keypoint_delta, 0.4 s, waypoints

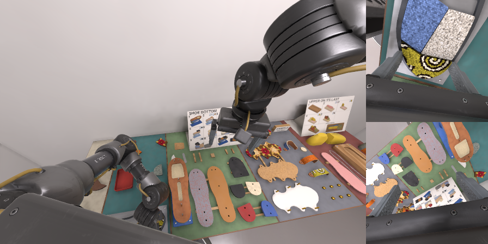R 149 317 222, 0 100 0, -98 0 22, 110. L -136 776 82, 0 100 0, -28 0 96, 92. Base. Camera 1603, 0 71 71, 100 0 0

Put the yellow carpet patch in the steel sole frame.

R500500500 L500505499503500491496499510 B500500500
